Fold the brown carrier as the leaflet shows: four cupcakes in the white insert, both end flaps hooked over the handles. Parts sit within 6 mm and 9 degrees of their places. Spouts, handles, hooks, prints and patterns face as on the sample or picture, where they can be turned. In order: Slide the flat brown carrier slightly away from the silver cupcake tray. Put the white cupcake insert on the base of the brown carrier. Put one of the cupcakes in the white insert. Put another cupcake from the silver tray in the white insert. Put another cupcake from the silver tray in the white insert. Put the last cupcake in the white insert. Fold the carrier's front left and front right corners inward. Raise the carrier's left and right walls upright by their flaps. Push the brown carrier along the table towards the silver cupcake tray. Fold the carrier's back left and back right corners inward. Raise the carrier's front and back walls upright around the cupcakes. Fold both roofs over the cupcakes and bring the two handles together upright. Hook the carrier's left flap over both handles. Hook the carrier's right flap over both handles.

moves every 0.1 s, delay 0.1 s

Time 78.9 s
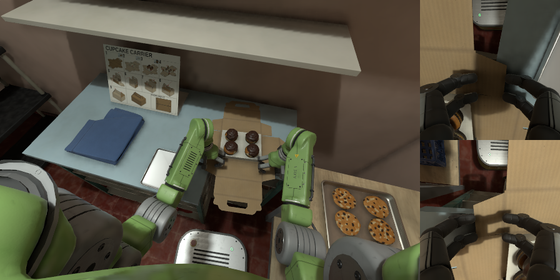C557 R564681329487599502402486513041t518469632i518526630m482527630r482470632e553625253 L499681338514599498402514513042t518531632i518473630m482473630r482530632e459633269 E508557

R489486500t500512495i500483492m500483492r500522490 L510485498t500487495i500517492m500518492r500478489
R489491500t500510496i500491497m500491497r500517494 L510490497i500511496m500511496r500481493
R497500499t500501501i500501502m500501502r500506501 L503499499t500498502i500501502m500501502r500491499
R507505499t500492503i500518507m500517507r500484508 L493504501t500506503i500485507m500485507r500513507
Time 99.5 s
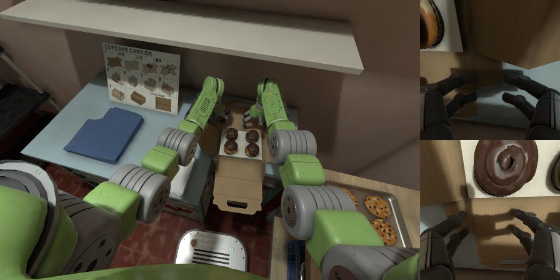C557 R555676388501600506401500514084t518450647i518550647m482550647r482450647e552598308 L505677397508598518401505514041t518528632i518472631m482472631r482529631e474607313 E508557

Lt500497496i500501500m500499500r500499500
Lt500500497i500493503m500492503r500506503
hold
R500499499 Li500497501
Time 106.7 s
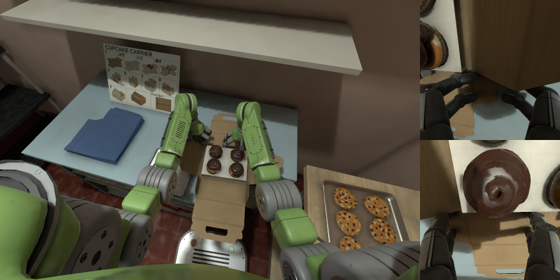C557 R533680360501600506401500515126t519426647i518574647m482574647r482426647e543618279 L483680366514599498402514515039t518528631i518472630m482472630r482528631e459623291 E508557

R500498498i500497501 L500499500
R501494499t500501500i500497501 L500499502
R504490501500500501500 L501499504
R509489502500500502500i500501500 L502499505
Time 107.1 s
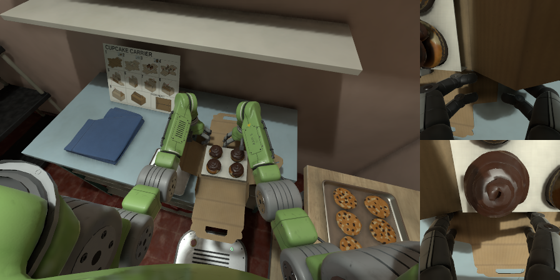C557 R533679360501600505401500515126t519427647i518572647m482574647r482426647e543618279 L483680367514599498402514515039t518528631i518472630m482472630r482528631e459623292 E508557

R516491504499500503500t500499500i500502500 L504499505
R522494505499500503500i500502500 L504499505
R520495504499500503500i500501500e509493507 L503499505
R513497502e507494505 L502500503
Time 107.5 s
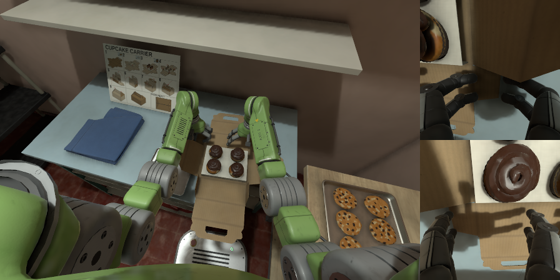C557 R540676362497600505401497515126t519426647i518573647m482574647r482426647e546616281 L485680369514599498402514515039t518528631i518472630m482472630r482528631e460622295 E508557

R506498501500500501500e503497503 L501499501500500500500
R502499499e501500502
Re500500501
hold
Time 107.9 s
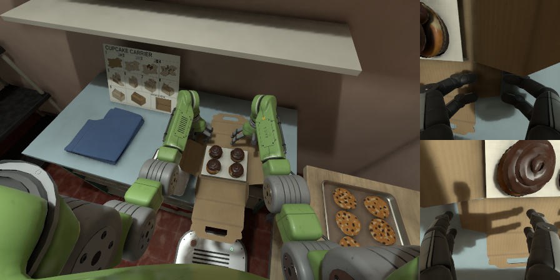C557 R543675362495600504401494515126t519426647i518574647m482574647r482426647e548615282 L485681370514599498402514515039t518528631i518472630m482472630r482528631e460621296 E508557

hold
hold
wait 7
R503500498500500501500t500503500i500497500m500497500r500503500
R508500497500500502500t500508500i500492500m500492500r500509500
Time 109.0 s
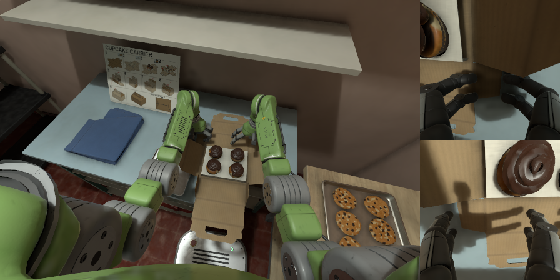C557 R543675362495600504401495515126t519426647i518574647m482574647r482426647e548615282 L485681370514599498402514515039t518528631i518472630m482472630r482528631e461621296 E508557

R512499496500500503500t500511500i500489500m500489500r500511500
R515499495499501503500t500510499i500489499m500489499r500511499
R517499495499500504500t500508499i500490499m500490499r500510499
R517500495499500504500t500506500i500489500m500489500r500511500
